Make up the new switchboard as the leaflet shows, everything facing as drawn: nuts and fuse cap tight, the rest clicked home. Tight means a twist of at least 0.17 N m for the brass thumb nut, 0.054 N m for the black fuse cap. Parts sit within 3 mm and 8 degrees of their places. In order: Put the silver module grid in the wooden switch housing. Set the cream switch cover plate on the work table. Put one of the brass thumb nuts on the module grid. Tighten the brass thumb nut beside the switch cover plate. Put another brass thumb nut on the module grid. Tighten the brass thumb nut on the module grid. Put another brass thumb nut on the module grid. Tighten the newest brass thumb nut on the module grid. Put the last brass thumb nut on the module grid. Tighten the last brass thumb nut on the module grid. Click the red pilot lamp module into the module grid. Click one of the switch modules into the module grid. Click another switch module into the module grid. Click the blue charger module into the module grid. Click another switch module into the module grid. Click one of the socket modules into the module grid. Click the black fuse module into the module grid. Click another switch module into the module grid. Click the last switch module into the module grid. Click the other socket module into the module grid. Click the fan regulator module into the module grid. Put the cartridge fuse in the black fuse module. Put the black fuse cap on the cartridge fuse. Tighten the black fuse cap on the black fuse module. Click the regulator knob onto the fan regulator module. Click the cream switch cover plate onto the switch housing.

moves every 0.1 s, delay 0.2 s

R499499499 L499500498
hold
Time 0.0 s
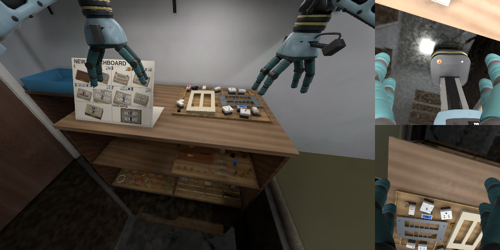C540 R571539339500600500401500489112t519434631i519566631m481566631r481434631e600519277 L453533340500600500599500511112t519566631i519434631m481434631r481566631e429513276 E494539

R499500499
Re501498501 Le497498501
hold
Re504494500 Le492493500
Re505493500 L499501499e490491500
Re507491499 Le488488500
Re507490499 Le488487500
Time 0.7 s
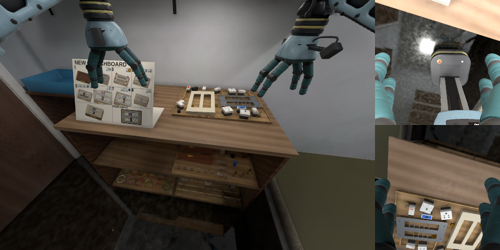C540 R571541339500600500401500489112t519434631i519566631m481566631r481434631e601520277 L453535340500600500599500511112t519566631i519434631m481434631r481566631e428514276 E494539

Re507489499 Le488486500
Re508488499 Le487485500
Re508487499 Le487484500
Re508486499 Le487483500
R500500499e508485499 Le487482501
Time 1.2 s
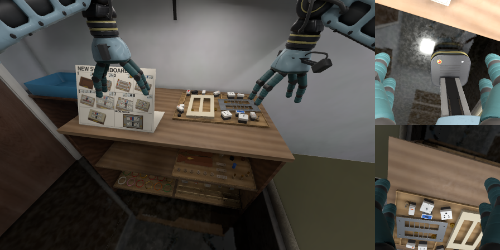C540 R571548339500600500401500489112t519434631i519566631m481566631r481434631e604523276 L453542340500600500599500511112t519566631i519434631m481434631r481566631e423516276 E494539

Re508484499 Le487481501
Re508483499 Le487481501
Re508482499 Le488481501
Re507482499 Le489481502
Re507482499 Le490481502
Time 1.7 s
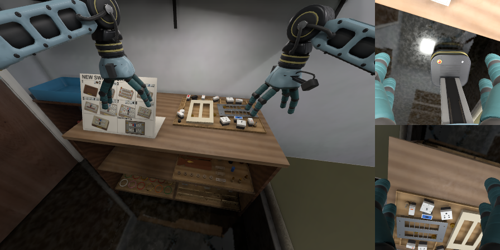C540 R571559339500600500401500489112t519434631i519566631m481566631r481434631e607528276 L453553340500600500599500511112t519566631i519434631m481434631r481566631e417519275 E494539

Re506482500 Le491480502
Re506481500 Le492480502
Re505481500 Le492480502
Re505481500 Le493481503
Re504480500 Le493481503
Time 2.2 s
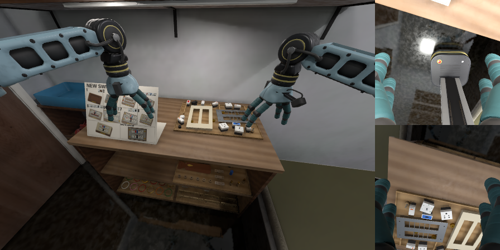C540 R571571339500600500401500489112t519434631i519566631m481566631r481434631e610532275 L453564340500600500599500511112t519566631i519434631m481434631r481566631e413522276 E494539

Re504480500 Le494481503
Re503480501 Le495481503
Re503480501 Le496481503
Re503480501 Le496482503
Re502480501 Le496482503
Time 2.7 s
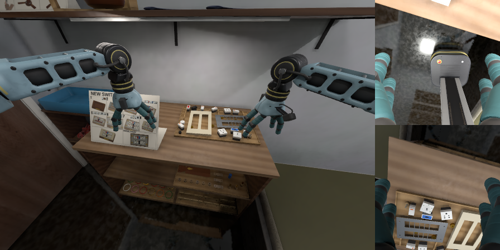C540 R571582339500600500401500489112t519434631i519566631m481566631r481434631e612536275 L453576340500600500599500511112t519566631i519434631m481434631r481566631e410526276 E494539

Re502480502 Le497482503
R499498498e501481502 Le497483504
Re501484502 Le498486503
Re500486502 L499498499e499488503
Re500489502 Le499491502
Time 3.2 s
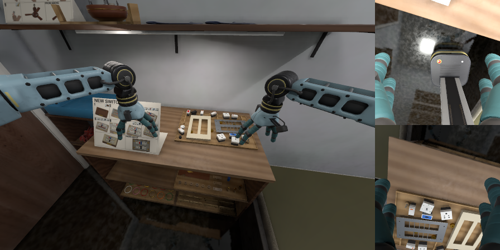C540 R571593338500600500401500489112t519434631i519566631m481566631r481434631e614539275 L453587340500600500599500511112t519566631i519434631m481434631r481566631e408529277 E494539

Re500491502 Le500492502
hold
Re499494502 Le500496502
hold
hold
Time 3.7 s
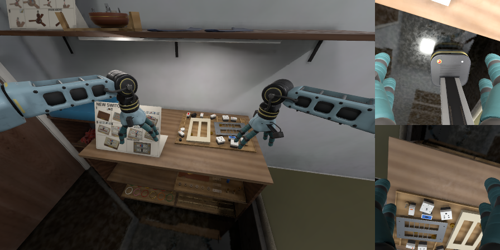C540 R571598338500600500401500489112t519434631i519566631m481566631r481434631e614540275 L453592340500600500599500511112t519566631i519434631m481434631r481566631e408531278 E494539

hold
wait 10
R507500493500499500500t500503500i500497500m500497500r500503500
R515501485500498500500t500512500i500488500m500488500r500512500
R527503475500496500500 L500499498
R537504466500495500500t500511500i500489500m500489500r500511500
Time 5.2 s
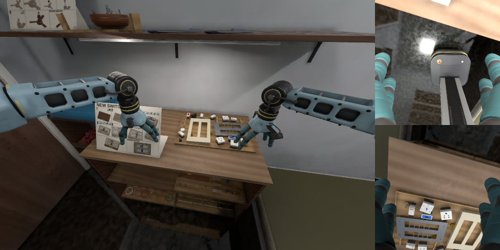C540 R571599338500600500401500489112t519435631i519565631m481565631r481435631e614540275 L453593340500600500599500511112t519566631i519434631m481434631r481566631e408531278 E494539

R547505458500494500500t500511499i500490499m500490499r500510499
R554507452500493499500t500511497i500489499m500489499r500511499
R557508449500493499500t500511492i500489495m500489495r500511495
R558508447499492499500t500516485i500488488m500488488r500512488
R559508446499492499500t500515483i500483482m500483482r500517482
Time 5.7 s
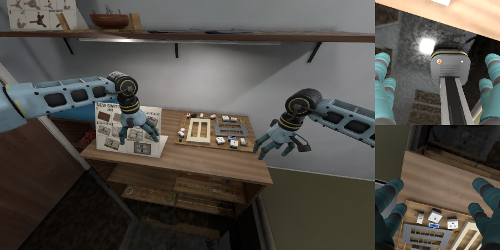C540 R586601326499600501402499482079t519453631i519549631m481549631r481451631e624551259 L453593340500600500599500511112t519566631i519434631m481434631r481566631e408531278 E494539

R559508446499492499500t500513486i500486484m500486484r500514484e499536437
R559509446499493499500t500508491i500489488m500489488r500511488e495520436
R559508446499493499500t500503497i500496495m500496495r500504495e492505438
R554506450499493498500t500502499i500497497m500497497r500503497e491493444
R548504456499494498500i500499500m500499500r500501500e491487454
